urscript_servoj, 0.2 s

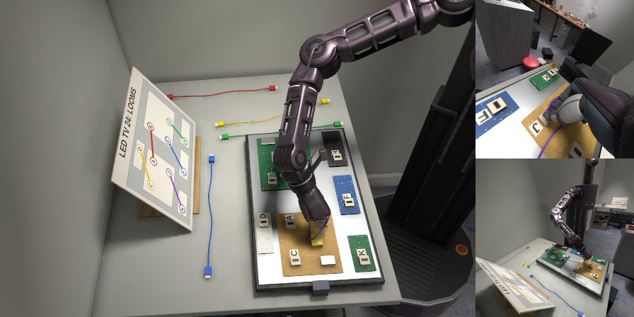R joints 51 53 -77 70 113 -52 -51, 460 -242 97, -29 10 -95, 59 81 -9, 0, tips 13 33 105, 14 42 105, 5 38 53, -9 36 47, -18 35 43. Torso joints 827. Base. Camera 1019 -71 1040, -50 -38 -78, -55 83 -6
servoj([0.8865, 0.9220, -1.3484, 1.2215, 1.9787, -0.9100, -0.8865])
rq_move(255)
set_thumb([0.013, 0.033, 0.105])
set_index([0.014, 0.042, 0.105])
set_middle([0.005, 0.038, 0.053])
set_ring([-0.009, 0.036, 0.047])
set_little([-0.018, 0.035, 0.043])
set_torso([0.827])
set_base([0.000, 0.000, 0.0000])

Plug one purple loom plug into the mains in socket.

servoj([0.8701, 0.9121, -1.3513, 1.1969, 1.9813, -0.9091, -0.9058])
set_thumb([0.015, 0.049, 0.099])
set_index([0.017, 0.028, 0.099])
set_ring([-0.009, 0.037, 0.047])
set_base([0.000, 0.000, 0.0001])
